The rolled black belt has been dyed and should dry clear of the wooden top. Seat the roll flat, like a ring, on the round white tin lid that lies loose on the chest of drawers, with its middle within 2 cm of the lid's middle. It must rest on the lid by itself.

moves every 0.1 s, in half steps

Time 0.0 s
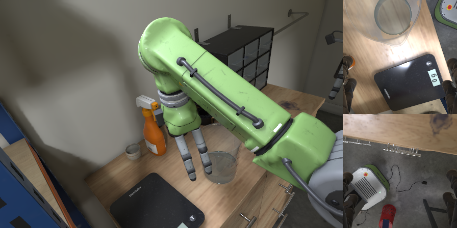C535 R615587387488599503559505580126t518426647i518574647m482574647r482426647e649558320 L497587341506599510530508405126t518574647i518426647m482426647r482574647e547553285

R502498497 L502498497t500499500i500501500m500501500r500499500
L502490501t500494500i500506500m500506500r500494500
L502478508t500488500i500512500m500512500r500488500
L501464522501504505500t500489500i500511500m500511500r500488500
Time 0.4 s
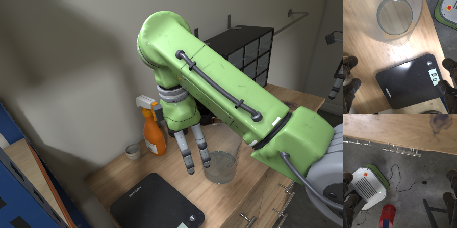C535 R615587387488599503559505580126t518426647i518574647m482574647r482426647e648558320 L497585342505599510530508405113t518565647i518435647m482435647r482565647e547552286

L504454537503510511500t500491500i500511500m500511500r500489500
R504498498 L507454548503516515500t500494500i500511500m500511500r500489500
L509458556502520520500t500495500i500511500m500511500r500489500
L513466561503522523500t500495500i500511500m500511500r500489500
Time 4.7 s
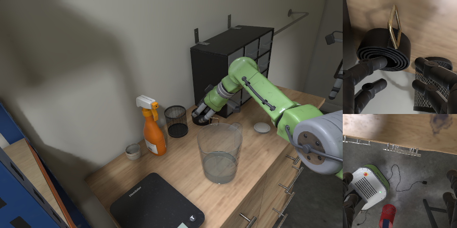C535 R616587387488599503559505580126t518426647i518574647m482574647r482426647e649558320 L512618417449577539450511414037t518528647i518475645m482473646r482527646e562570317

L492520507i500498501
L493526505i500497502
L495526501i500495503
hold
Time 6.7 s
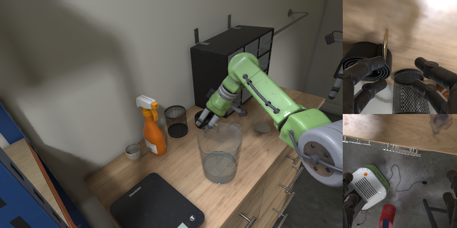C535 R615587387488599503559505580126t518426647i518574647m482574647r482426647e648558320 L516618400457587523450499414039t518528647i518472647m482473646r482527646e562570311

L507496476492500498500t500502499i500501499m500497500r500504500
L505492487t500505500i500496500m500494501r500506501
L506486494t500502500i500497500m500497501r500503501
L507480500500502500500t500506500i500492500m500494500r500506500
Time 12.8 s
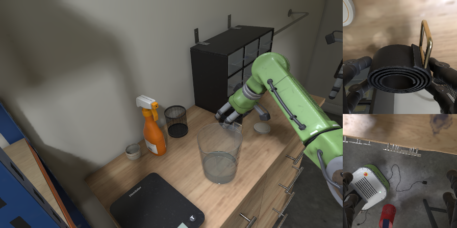C535 R615587387488599503559505580126t518426647i518574647m482574647r482426647e649558320 L540614400474586543414500448074t519544646i518453647m482453647r482543646e569576298

L583496493500526500500e521506484
L582500495498524499500e519504488
L580500498500522500500e517502494
L572500500500518500500e515502497
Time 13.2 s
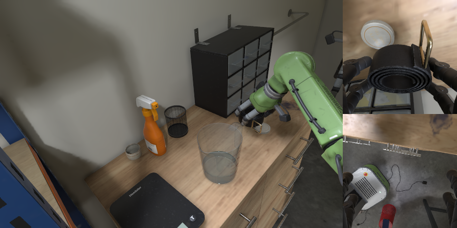C535 R615587387488599503559505580126t518426647i518574647m482574647r482426647e649558320 L558614400482586547407499464074t519544646i518453647m482453647r482543646e573577295

L556500500501512498500e513502501
L539500500e510500503
L520498498500502500500e505498503
hold
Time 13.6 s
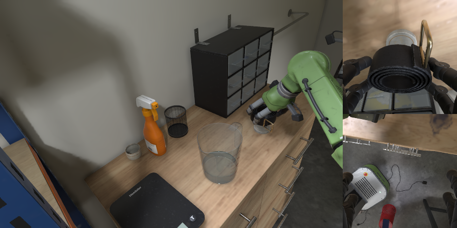C535 R616587387488599503559505580126t518426647i518574647m482574647r482426647e649558320 L567615400484586548405500470074t519544646i518453647m482453647r482543646e575577294

hold
hold
L499510497
L498522496
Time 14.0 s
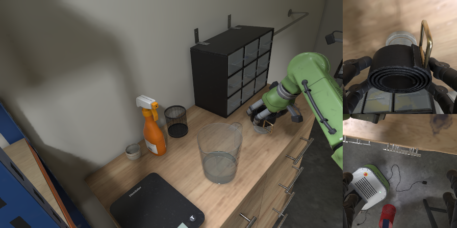C535 R616587387488599503559505580126t518426647i518574647m482574647r482426647e649558320 L566617400485587548405500470074t519544646i518453647m482453647r482543646e575577294

L499528497
L500530496
L502524497
L502518497
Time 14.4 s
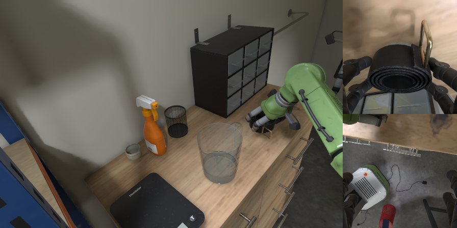C535 R615587387488599503559505580126t518426647i518574647m482574647r482426647e649558320 L566623400485587548405500470074t519544646i518453647m482453647r482543646e575580293

L501506498
hold
hold
L501500498t500492500i500513500m500513500r500486499
Lt500501500i500500501m500500501r500500501
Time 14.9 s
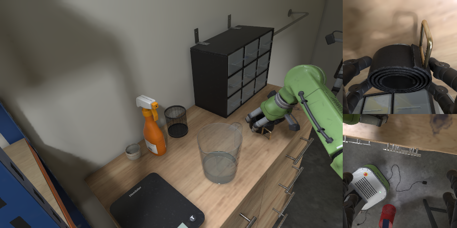C535 R616587387488599503559505580126t518426647i518574647m482574647r482426647e649558320 L566623400485586548405500470075t519544647i518453647m482452647r482544646e575580293

Li500499500m500499500r500501500
L502500497t500501500i500499500m500499500r500501500
Lt500502500i500499500m500499500r500501500
Lt500503500i500498500m500498500r500502500
Lt500509500i500492500m500492500r500510500
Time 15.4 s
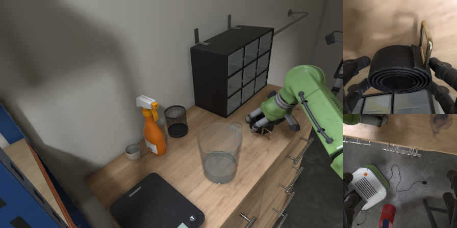C535 R616587387488599503559505580126t518426647i518574647m482574647r482426647e649558320 L566624400485587548405500470080t519547647i518450647m482450647r482547647e575580293

hold
Li500496500m500496500r500507500
Lm500501500r500502500
Li500501500
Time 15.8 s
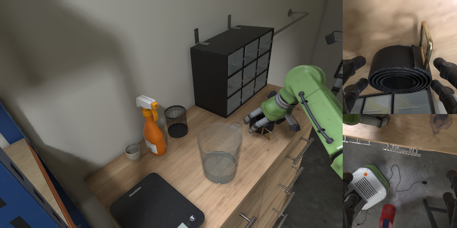C535 R616587387488599503559505580126t518426647i518574647m482574647r482426647e649558320 L566624400485587548405500470094t519555647i518444647m482445647r482555647e575580293

hold
L502492497t500505500i500496500m500495500r500505500
L502480492
L505466487t500505500i500495500m500495500r500505500
L507454483t500504500i500496500m500496500r500504500
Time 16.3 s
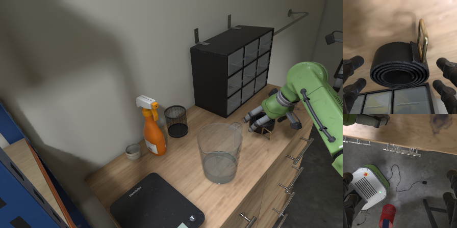C535 R615587387488599503559505580126t518426647i518574647m482574647r482426647e649558320 L567620398485586548405500470103t519559647i518441647m482440647r482560647e575579292

L508440479t500504500i500496500m500496500r500504500
L508424475t500504500i500496500m500496500r500504500
L509420473t500503500i500496500m500496500r500503500
L511426474t500504500i500496500m500496500r500504500
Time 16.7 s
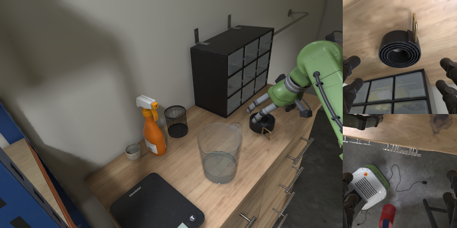C535 R616587387488599503559505580126t518426647i518574647m482574647r482426647e649558320 L568605394485586548405500470113t519565647i518435647m482435647r482565647e576576290

L509440480t500504500i500496500m500496500r500504500
L506458485t500504500i500496500m500496500r500504500
L503474490
hold
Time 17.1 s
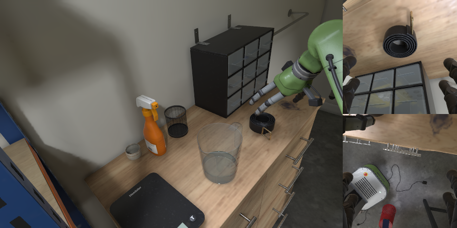C535 R616587387488599503559505580126t518426647i518574647m482574647r482426647e649558320 L569595390485586548405500470123t519570647i518430647m482430647r482570647e576573290

hold
hold
hold
hold
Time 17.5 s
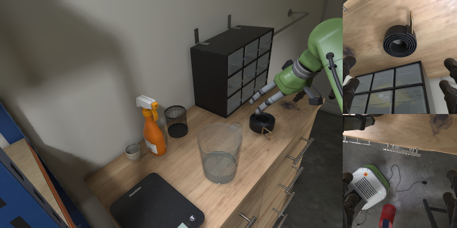C535 R616587387488599503559505580126t518426647i518574647m482574647r482426647e649558320 L569595390485587548405500470124t519570647i518430647m482430647r482570647e576573290

L502498497
hold
hold
hold
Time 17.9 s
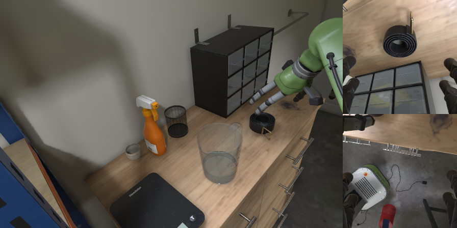C535 R616587387488599503559505580126t518426647i518574647m482574647r482426647e649558320 L569595390485587548405500470124t519570647i518430647m482430647r482570647e576573290

done
